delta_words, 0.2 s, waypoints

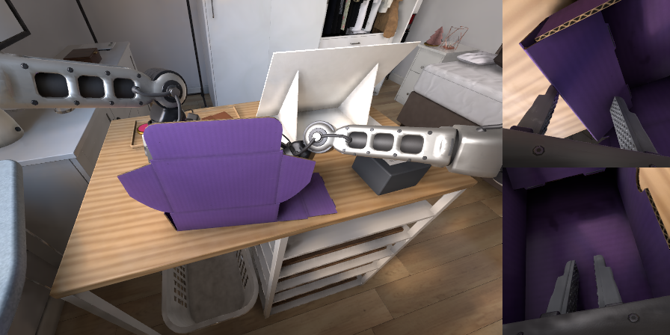R -4 402 334, -69 72 -7, -12 -2 99, 20. L -161 356 301, -6 96 -26, 86 -9 -51, 61. Base. Head -8 44. Camera 1240, 0 69 72, 100 0 0

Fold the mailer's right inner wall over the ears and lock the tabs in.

R right 1 down 17 near 4 tipnear 1 tipright 1 open 1 L left 1 down 2 away 1 tipaway 0 close 1 B500500500 E500500
